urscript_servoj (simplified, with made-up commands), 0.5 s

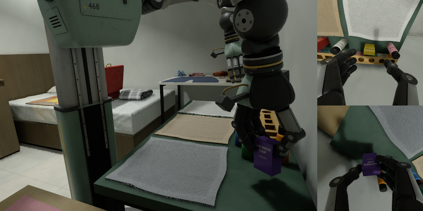R joints 98 9 -124 77 -48 13 6, 613 -11 940, 9 18 -98, -91 40 -1, 38, tips 0 -26 145, 23 22 146, 0 29 147, -23 22 146. L joints 6 105 -23 130 -61 -10 54, 377 458 1006, 20 7 -98, -31 95 0, 66, tips 0 43 145, 23 -41 146, 0 -41 146, -23 -41 146. Torso joints 827. Base. Camera 699 -411 1121, -65 71 -25, 75 66 -5
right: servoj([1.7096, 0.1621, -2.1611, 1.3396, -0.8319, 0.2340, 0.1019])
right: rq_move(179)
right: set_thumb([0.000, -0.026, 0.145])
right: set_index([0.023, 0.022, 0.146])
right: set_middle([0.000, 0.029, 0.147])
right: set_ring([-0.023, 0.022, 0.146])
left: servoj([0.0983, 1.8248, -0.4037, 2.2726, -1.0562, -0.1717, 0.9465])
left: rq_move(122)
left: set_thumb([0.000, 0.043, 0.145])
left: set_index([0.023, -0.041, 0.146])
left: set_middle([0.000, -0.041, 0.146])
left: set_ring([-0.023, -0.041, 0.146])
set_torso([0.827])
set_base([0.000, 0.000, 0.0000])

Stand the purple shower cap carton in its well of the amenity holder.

right: servoj([1.7691, 0.1913, -2.0534, 1.4139, -0.9482, 0.1981, 0.3583])
right: rq_move(210)
right: set_thumb([0.000, -0.022, 0.144])
right: set_middle([0.000, 0.020, 0.145])
left: rq_move(121)
left: set_index([0.023, -0.042, 0.146])
left: set_middle([0.000, -0.042, 0.146])
left: set_ring([-0.023, -0.042, 0.146])
